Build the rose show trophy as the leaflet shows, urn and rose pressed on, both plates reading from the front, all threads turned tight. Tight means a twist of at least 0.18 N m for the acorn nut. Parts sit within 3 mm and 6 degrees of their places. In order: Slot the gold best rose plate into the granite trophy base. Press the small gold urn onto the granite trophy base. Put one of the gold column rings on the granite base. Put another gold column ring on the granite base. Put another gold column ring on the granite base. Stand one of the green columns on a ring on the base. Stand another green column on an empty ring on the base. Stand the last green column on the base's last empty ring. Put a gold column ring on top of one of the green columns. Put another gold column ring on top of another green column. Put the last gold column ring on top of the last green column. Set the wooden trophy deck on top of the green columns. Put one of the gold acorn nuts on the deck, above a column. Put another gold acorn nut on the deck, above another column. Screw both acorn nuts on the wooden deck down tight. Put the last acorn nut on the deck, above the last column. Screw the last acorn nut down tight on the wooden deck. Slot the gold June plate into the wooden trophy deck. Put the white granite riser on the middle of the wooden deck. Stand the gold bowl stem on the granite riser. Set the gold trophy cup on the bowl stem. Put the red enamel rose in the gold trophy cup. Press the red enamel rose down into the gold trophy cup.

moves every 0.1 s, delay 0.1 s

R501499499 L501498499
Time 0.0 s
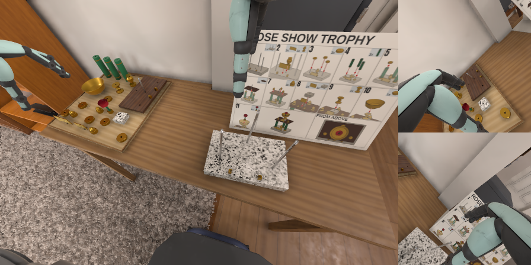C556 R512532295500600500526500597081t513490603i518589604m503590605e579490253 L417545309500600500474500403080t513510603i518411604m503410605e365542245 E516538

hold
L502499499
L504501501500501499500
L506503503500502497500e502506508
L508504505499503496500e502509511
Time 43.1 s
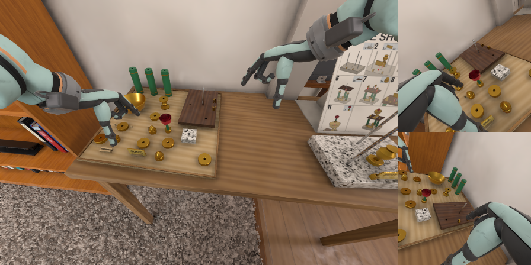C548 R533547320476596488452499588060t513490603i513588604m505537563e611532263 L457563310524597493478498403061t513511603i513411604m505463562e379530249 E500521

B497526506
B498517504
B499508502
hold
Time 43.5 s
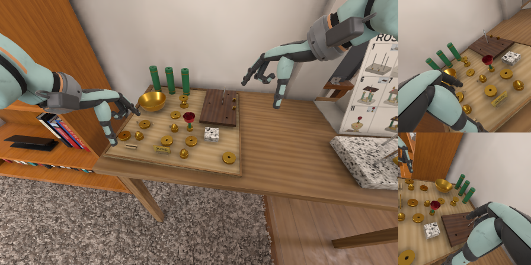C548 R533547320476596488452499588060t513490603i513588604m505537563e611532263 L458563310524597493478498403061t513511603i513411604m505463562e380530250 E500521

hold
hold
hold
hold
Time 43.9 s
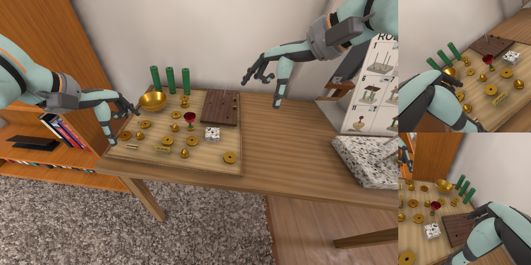C548 R532547320476596488452498588060t513490603i513588604m505537563e610532263 L457563310524597493478498403061t513511603i513411604m505463562e378530249 E500521

hold
hold
hold
hold
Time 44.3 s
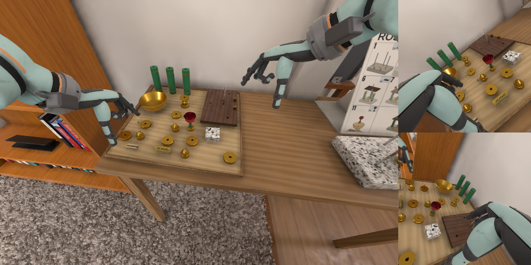C548 R532547320476596488452498588060t513490603i513588604m505537563e610532263 L457563310524597493478498403061t513511603i513411604m505463562e379530249 E500521

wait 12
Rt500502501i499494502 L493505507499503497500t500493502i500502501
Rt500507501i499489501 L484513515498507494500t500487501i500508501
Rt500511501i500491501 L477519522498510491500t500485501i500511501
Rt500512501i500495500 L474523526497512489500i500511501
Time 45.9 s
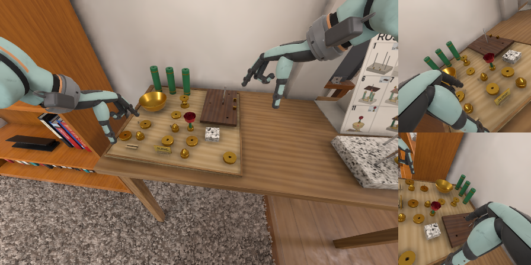C548 R532547320476596488452498588056t513491604i512583605m505537563e610532264 L454566313528595489472497404054t513505605i513414605m505463562e377532248 E500521

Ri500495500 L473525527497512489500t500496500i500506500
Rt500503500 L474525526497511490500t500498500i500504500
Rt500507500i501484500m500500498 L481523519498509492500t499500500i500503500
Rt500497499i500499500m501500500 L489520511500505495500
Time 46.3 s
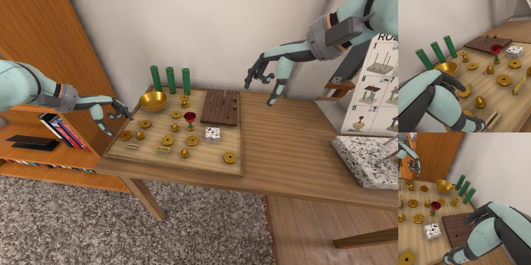C548 R532547320476596488452498588040t513503606i513575605m505537563e610532263 L443577325541589478455498411038t513495605i513425605m505463562e377542250 E500521

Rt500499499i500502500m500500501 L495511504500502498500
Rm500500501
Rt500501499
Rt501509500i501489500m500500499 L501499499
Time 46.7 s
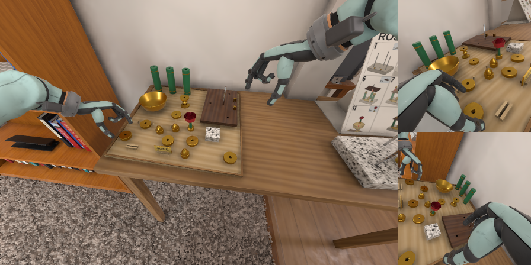C548 R532547320476596488452498588039t513503605i513573605m505537563e610531263 L440583328544586475451500413037t512495605i513427605m505463562e378547252 E500521

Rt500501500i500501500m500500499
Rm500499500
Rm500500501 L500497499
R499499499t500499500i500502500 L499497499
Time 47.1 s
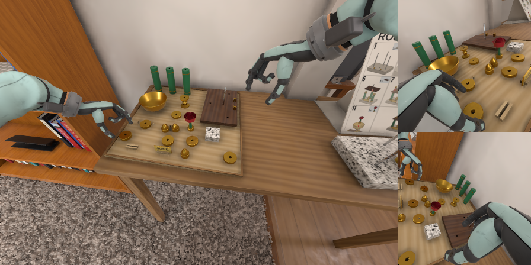C548 R532547320476596488452499588035t513506605i513571606m505536562e610531263 L440583328544586475451500413037t512495605i513427605m505463562e378547252 E500521

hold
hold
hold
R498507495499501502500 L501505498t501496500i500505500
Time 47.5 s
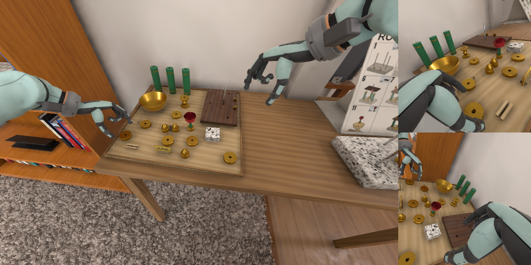C548 R532547320476596488452499588038t513505605i513574606m505537563e610532264 L439583328544586475451500413037t512495605i513427605m505463562e378547252 E500521

R495518490498502504500 L501513498
R492528487497504505500 L501516499i500505500
R490534485497505507500 L500514500t500497500i500505500
R490537484496505508500 L500507499t500496500i500505500
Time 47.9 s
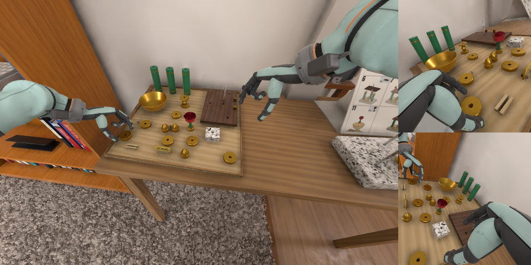C548 R529557316469594486456499590038t513505605i513574606m505537563e612535262 L440589328544586475451500413031t513492605i513432605m505463562e378549252 E500521

R490538483496505508500 L501501498i500505500
R489538483496505508500 Lt500496500i500505500
R490537484496504508500 Lt500496500i500505500
R493531489497503505500 Lt499496500i499505500
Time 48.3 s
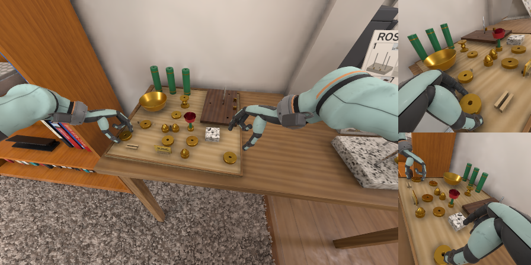C548 R524574309457589484463499593037t513505605i513574606m505537563e616543259 L440590328544586475451500413025t513488605i513437605m505463562e378550252 E500521

R497522494498501503500 Lt499495500i499505500
R499511497 Lt499495500i500506500
R499503498500500500500 Lt499500500i500503500
Lt500495499i501507498
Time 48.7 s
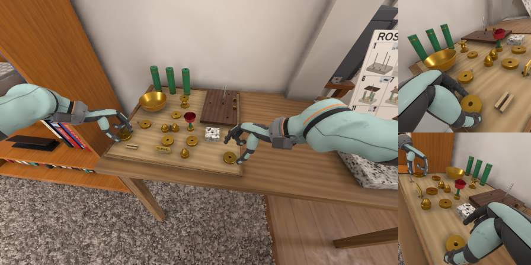C548 R522583307453586482465500594038t513505605i513574606m505537563e617549258 L440590328544586475451500413021t513485605i512440606m505463562e378550252 E500521

R500498499 Lt501490498i502512497m500500497
Lt501486497i502515496
L501497499t500486497
L502488499t500485497m500500497
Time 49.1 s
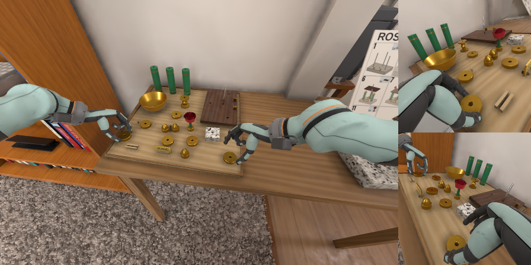C548 R522583307453587482465500594038t513505605i513574606m505537563e617549258 L440590328544586475451500413019t514485604i513442605m506463560e378550252 E500521

L504476499501501500500t500490499i501510498
L514466500501502500500t500494499i500506499m500500497
L524461502500502500500m500500497
L529460502500503500500
